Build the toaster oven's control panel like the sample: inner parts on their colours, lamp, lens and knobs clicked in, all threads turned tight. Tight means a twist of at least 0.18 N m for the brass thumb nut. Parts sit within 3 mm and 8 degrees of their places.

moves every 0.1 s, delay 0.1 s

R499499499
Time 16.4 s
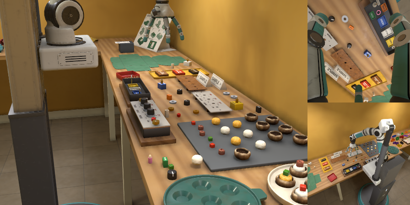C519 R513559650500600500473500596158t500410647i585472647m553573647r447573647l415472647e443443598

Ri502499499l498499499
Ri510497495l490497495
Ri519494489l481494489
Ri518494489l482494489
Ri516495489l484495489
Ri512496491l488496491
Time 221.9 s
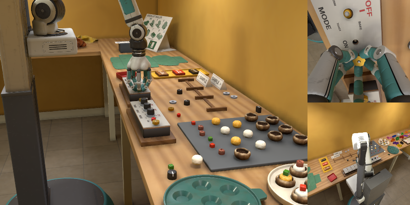C519 R487613632500600500552500414019t500484646i516493646m510514646r489514646l483495646e444458637

R500499500501553500500l520502488
R500500500501553499500
R500500499500553500500i483512488m480487487r509480488l520501489
R500499499500553500500m479488487r506479488
R500499499500553500500
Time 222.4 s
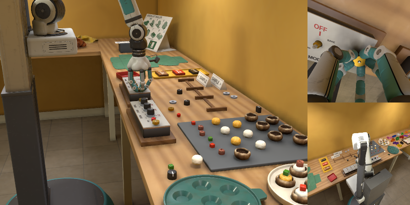C519 R487613632500600501458501409019t500484646i516494645m514512646r493517646l484495645e444458636

R499500499500553500500i486512490m477490487r505477488
R498500499500553500500m475493488r502475488l522498488
R498499500500550500500t501511493i490515491m474495488r499473488l523494488
R498499500500532500500t501511493i491517492r497472488l524491488
R498499500500513500500t501512492i492519491r495471487l525489487
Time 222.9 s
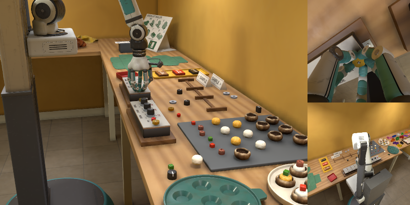C519 R488613631500600501402500482019t500485645i512491644m515508646r498519646l481500646e444458636

R499499500500499500500t501513492m476493487l525488487
hold
R500499500500499500500
hold
hold
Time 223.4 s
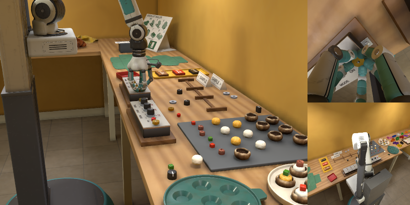C519 R487613631500600501401500487018t500483645i512490644m511513646r497518646l481498646e444458636

R500499501t501511494i491515492m484491490r498478490l522494489
R500498502499502499500t500504498i496505498m494497497r499491497l508499497
Rt500499500i501500500m499500500r499500500l500499500
Rm499501500r499500500l499499500
Rt500499500m499501500r498500500l499498500
R499498501i501501500m499501499l499498500
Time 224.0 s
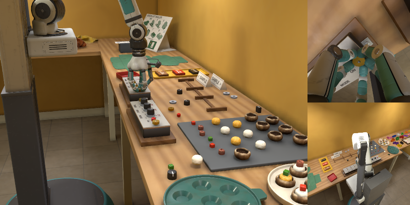C519 R487613631501600500401501489022t500482646i514489645m513514647r498520646l480499646e444458637

R499493501t500497500i502500500m499502499r497500500l498498500
R499488500500499500500t500499500m498500499r498499500l499499500
R503485497500495500500t500498500i502500499m499501499r497500499l498499500
R508486493500489500500t500498500i503501500m501503500r495501500l499499500
R521491485499477501500i504502501r494500500l499498500
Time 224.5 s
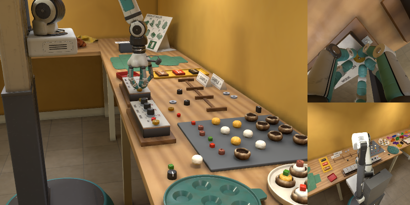C519 R488609631501600500401501486025t500480646i516489645m512515646r495521646l478497646e441455637

R534498476498466501500t500498501i505503502r494499501l500497500
R544504468498458502500
R548510465498454502500r497499500l500498500
R548519465498453502500t500499500r498499500
R543526469498456502500i501500500
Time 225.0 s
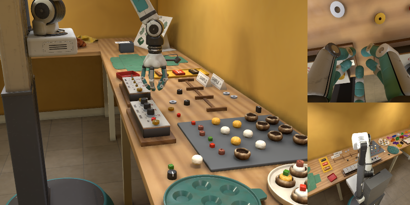C519 R507609618499600497429497430030t500477647i521492646m514518647r488520646l478494646e449463631

R531523477498467501500
R518516486498479500500
R508507494499489500500
hold
hold
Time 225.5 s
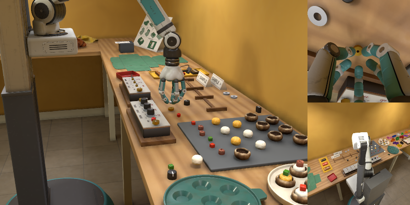C519 R522619607498600494474493404030t500477647i522492646m514519647r487519646l478493646e460477626

hold
hold
hold
R499497500500494500500t500497500i503500500m501503500r498502500l498499500
R499495500500485501500
R499496500500471501500t500498500m501502500
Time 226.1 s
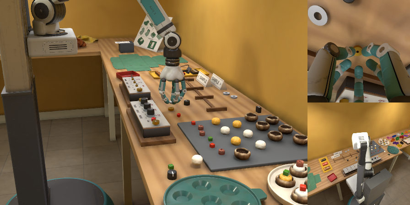C519 R522619607499600494478493403032t500476647i522492646m514519647r486519646l477493646e460477626

R499498500501460502500
R498499500501453503500
R499499500500450503500
R499499500500451502500
R499499500500455502500
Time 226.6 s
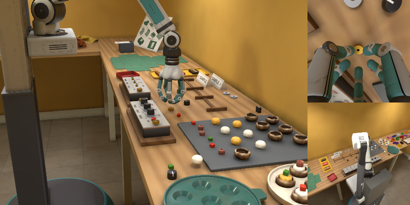C519 R522618607499600493549495413036t500474647i525492646m515521647r485521646l476492646e460476626

R499501500500466502500
R499503500500479501500
R499502500500490500500
hold
hold
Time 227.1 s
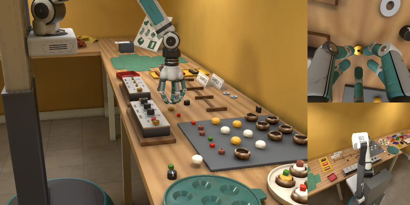C519 R522619607500600493587496451036t500474647i525492646m515521647r485521646l476492646e460477626

R499502500
R498506501
R498511501
R498514500
R499512500500500500500
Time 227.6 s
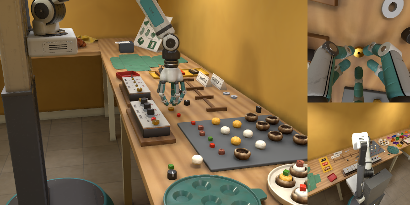C519 R522622608500600493587496451036t500474647i525492646m515521647r485521646l476492646e461478626

R499508500
hold
R499500500
hold
hold
R500500500
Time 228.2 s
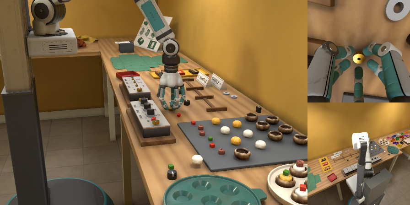C519 R522626608500600493587497451036t500474647i525492646m515521647r485521646l476492646e463481626

R500501500500499500500
R500502500
R499502500
R499501500
hold
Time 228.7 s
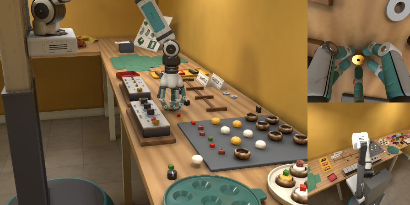C519 R522627608500600493587497452036t500474647i525492646m515521647r485521646l476492646e463482626

R499500500
hold
R499499500
R499499500t500503500i497501500m498497500r502498500l503501500
Rt500505500i496501500m497496500r503497500l504501500
R498500500499500500500t500505500i496501500m497496500r503497500l504501500
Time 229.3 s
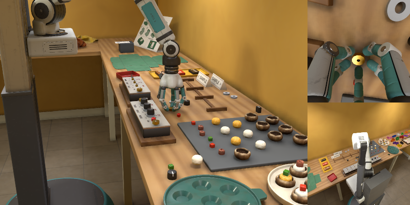C519 R522627608500600493587497452033t500475647i524493646m514520647r485520646l477493646e463482625

Rt500505500i496501500m497496500r503496500l505501500
Rt500505500i496501500m497496500r502496500l505502500
Rt500505500i496501500m497495500r502496500l505502500
Rt500500499i495501500m500499500r503496500l503501500
Rt500501499i499500500m499497499r500499500l502501499
